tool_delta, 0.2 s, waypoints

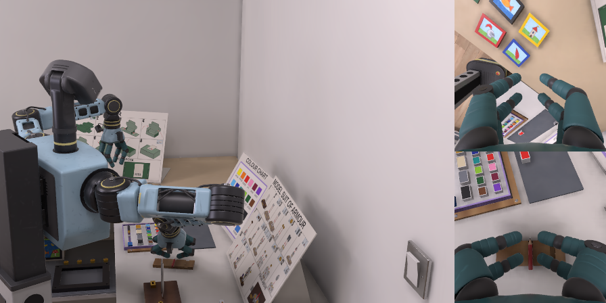R -141 900 1739, 5 83 55, 100 0 -8, 19, tips 19 -18 109, 19 17 109, -19 17 109, -19 -18 109. L -408 766 2207, 0 100 0, 63 0 78, 27, tips 19 22 131, 19 -22 131, -19 -21 131, -19 21 131. Base. Camera 931, 1 31 95, 100 -2 0

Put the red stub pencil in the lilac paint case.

R491501513500500500499t500500500i500500500m500500500r500500500 L500501500500500500499t500500500i500501500m500500499r500500500 B500500500
